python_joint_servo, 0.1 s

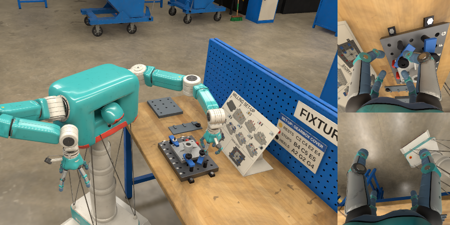R joints 124 101 -124 139 -79 73 133, 289 -360 166, -1 0 -100, -17 98 0, 126, tips 0 -73 123, 72 0 123, 0 72 123, -72 0 123. L joints 89 38 -78 58 -88 94 -47, 583 226 138, -5 11 -99, 8 -99 -12, 56, tips 0 35 123, 34 0 123, 0 -35 123, -34 0 123. Torso joints 448. Base. Camera 1128 -865 1079, -51 68 -53, 77 63 6
right.servo_j([2.157, 1.769, -2.164, 2.433, -1.372, 1.273, 2.315])
right.gripper.move(0.126)
right.move_thumb(0.000, -0.073, 0.123)
right.move_index(0.072, 0.000, 0.123)
right.move_middle(0.000, 0.072, 0.123)
right.move_ring(-0.072, 0.000, 0.123)
left.servo_j([1.547, 0.656, -1.362, 1.011, -1.531, 1.638, -0.828])
left.gripper.move(0.056)
left.move_thumb(0.000, 0.035, 0.123)
left.move_index(0.034, 0.000, 0.123)
left.move_middle(0.000, -0.035, 0.123)
left.move_ring(-0.034, 0.000, 0.123)
torso.move(0.448)
base.move(0.000, 0.000, 0.000)

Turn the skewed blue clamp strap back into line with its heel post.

left.servo_j([1.541, 0.658, -1.370, 1.026, -1.509, 1.669, -0.454])
left.gripper.move(0.057)
left.move_thumb(0.000, 0.034, 0.123)
left.move_index(0.035, 0.000, 0.123)
left.move_ring(-0.035, 0.000, 0.123)
base.move(0.000, 0.000, 0.001)
